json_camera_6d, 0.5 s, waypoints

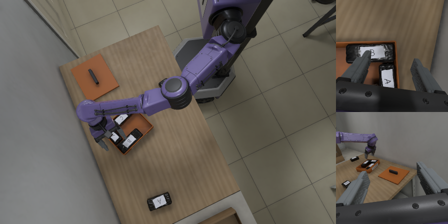R -249 -598 952, -34 94 -8, -94 -34 4, 94. L -228 127 1017, 32 64 70, -84 53 -10, 79. Base. Camera 1118, 0 -18 -98
{"right": {"position": [-0.249, -0.598, 0.952], "rotation": [-0.010, -0.094, -0.996, -0.941, -0.337, 0.041], "gripper": 0.094}, "left": {"position": [-0.228, 0.127, 1.017], "rotation": [0.440, 0.560, -0.702, -0.841, 0.532, -0.103], "gripper": 0.079}, "base": [0.000, 0.000, 0.000]}

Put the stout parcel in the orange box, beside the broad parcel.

{"right": {"position": [-0.249, -0.598, 0.952], "rotation": [-0.010, -0.093, -0.996, -0.940, -0.338, 0.041], "gripper": 0.094}, "left": {"position": [-0.154, 0.221, 0.997], "rotation": [-0.070, 0.642, -0.763, -0.996, -0.089, 0.017], "gripper": 0.079}, "base": [0.000, 0.000, -0.001]}
